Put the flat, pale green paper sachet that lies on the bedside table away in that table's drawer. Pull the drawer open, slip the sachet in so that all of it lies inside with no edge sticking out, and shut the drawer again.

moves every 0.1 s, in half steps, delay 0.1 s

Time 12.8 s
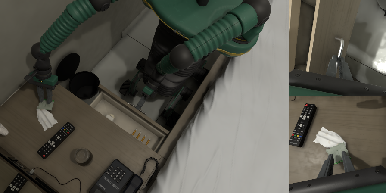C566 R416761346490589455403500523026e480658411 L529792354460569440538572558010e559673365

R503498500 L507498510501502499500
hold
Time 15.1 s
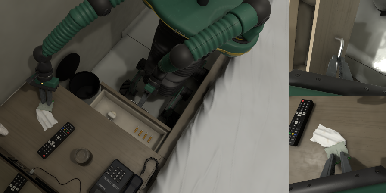C566 R416766346490589455403500523016e480665412 L530792355460569440538572558010e559673365

R503500500500500500492
hold
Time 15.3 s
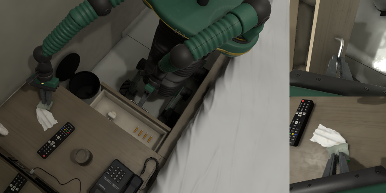C566 R416766345490589455403500523007e481666412 L530792355460569440538572558010e559673365

R504500501500500500495
hold
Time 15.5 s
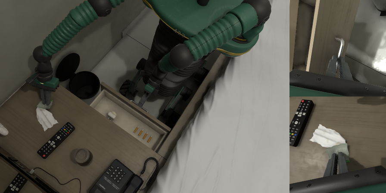C566 R416766345489589455403500523003e481666412 L530792355460569440538572558010e559673365

hold
hold
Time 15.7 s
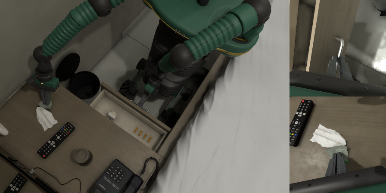C566 R416766345489589455403500523001e481666412 L530792355460569440538572558010e559673365

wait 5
R504494504
R504486504
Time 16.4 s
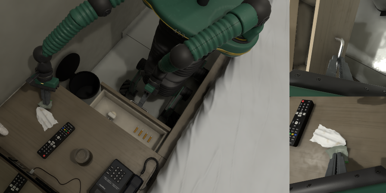C566 R416766345489589455403500523001e480665412 L530792355460569440538572558010e559673365

R504466504
R508450506
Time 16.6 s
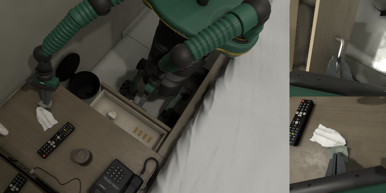C566 R416765346489589455403500523001e480660411 L530792355460569440538572558010e559673365

R511436512
R517432517
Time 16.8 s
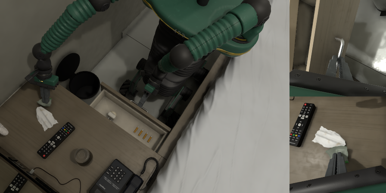C566 R417759346489588455403500523001e479650411 L530792355460569440538572558010e559673365

R517440520
R515454519
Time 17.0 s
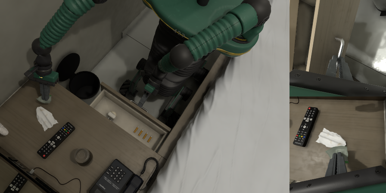C566 R418752348489588455403500523001e479641411 L530792355460569440538572558010e559673365

R508474511
R504488504
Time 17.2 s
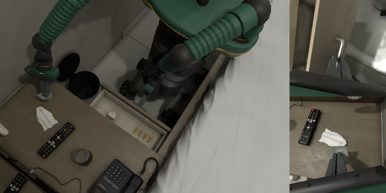C566 R419748350489589455403500523001e479637411 L530792355460569440538572558010e559673365

hold
hold
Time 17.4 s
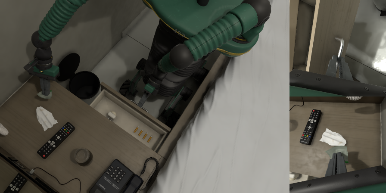C566 R419748350490589455403500523001e479637411 L530792355460569440538572558010e559673365

R517496500
R535496496501502499500
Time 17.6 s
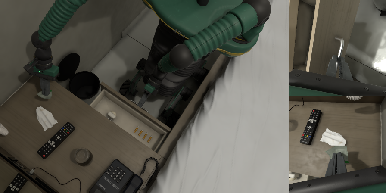C566 R420748350490589455403500523001e479636411 L530792355460569440538572558010e559673365

R562496493503504500500
R586498492504506499500
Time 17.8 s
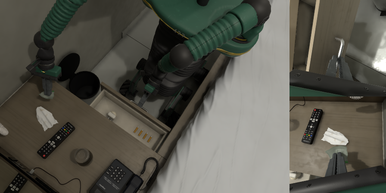C566 R424748350489589456403500524001e481632410 L530792355460569440538572558010e559673365

R601496492506506497500
R605498491506506497500
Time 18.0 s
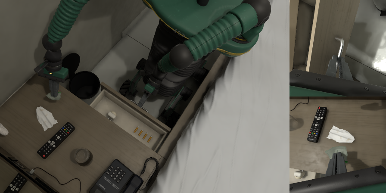C566 R431748349488589456403500526001e482628410 L530792355460569440538572558010e559673365

R605498491506506497500
R608498491506504497500
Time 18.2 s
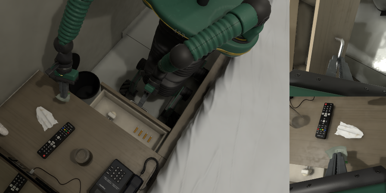C566 R442748348488590458404500528001e485623409 L530792355460569440538572558010e559673365

R608500491506504497500
R605502491506506497500
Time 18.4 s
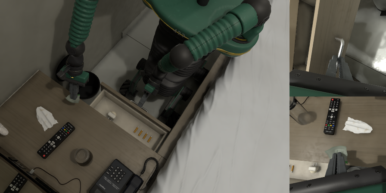C566 R453748347488591460405500530001e488619408 L530792355460569440538572558010e559673365

R605508491504506499500
R605512491504506499500
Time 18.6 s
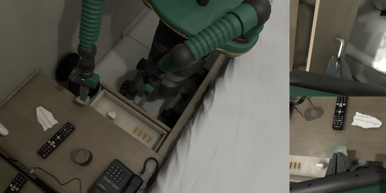C566 R464748346488592462405501532001e490617407 L530792355460569440538572558010e559673365

R603516492504504499500
R603520492504504499500
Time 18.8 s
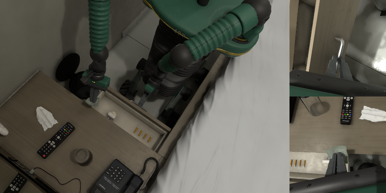C566 R478750345487593465406500534001e490618406 L530792355460569440538572558010e559673365

R605520491504504499500
R603518489503506497500
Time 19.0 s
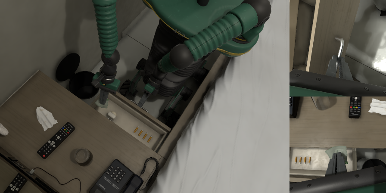C566 R486752344487593466406500535001e491619405 L530792355460569440538572558010e559673365

R603518489503506497500
R598522489504504499500
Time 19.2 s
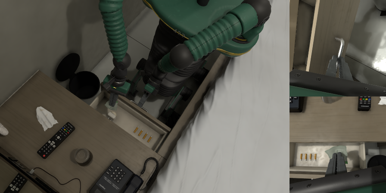C566 R497754343487594467407500537001e493622401 L530792355460569440538572558010e559673365

R579534487503504500500
R557548484
